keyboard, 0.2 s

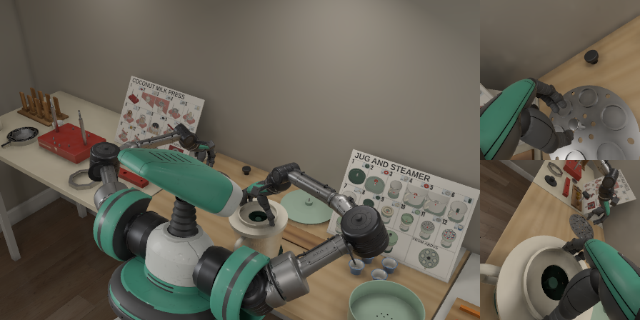R 36 1044 1326, 0 100 0, -65 0 76, 96, tips 15 -20 119, 21 113 120, 4 113 121, -12 109 121, -28 106 101. L -152 1159 1767, 1 100 0, -47 0 -88, 37, tips 15 -21 125, 24 -72 126, 6 -73 126, -10 -40 66, -21 -39 60. Base. Camera 1234, -1 54 84, 100 2 0

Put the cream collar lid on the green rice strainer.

R> f4 thumb 2 -8 -1 index 1 8 -3 middle 0 5 -1 ring 0 5 -2 L> x1
